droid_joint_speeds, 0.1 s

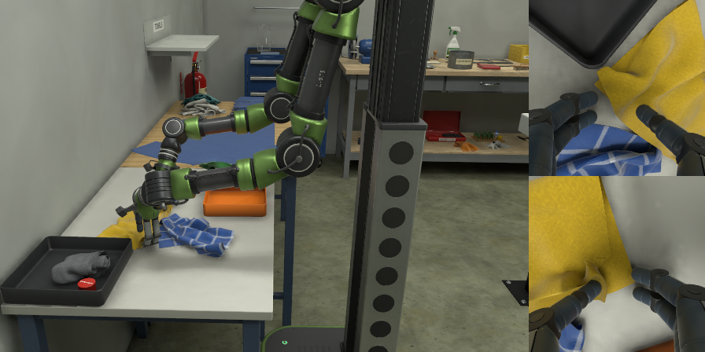R joints -3 10 72 39 -69 103, 543 -129 19, 0 0 -100, -34 -94 0, 32, tips 0 -25 145, 12 24 147, -12 24 146. L joints -1 5 75 58 -53 100, 565 106 31, 19 -25 -95, 55 -77 31, 41, tips 0 30 146, 12 -28 146, -12 -29 146. Torso joints 749. Base. Camera 229 1305 686, 0 -93 -37, -100 -1 1

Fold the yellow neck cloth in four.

[0.00, -0.01, 0.07, -0.01, -0.04, 0.04, 0.75, 0.000, 0.000, 0.000, 0.000, 0.000, 0.000, 0.000, 0.000, 0.000, 0.01, -0.04, 0.08, -0.02, -0.03, 0.04, 0.68, 0.000, 0.000, 0.000, 0.000, 0.000, 0.000, 0.000, 0.000, 0.000, 0.000, 0.000, 0.000, 0.00]
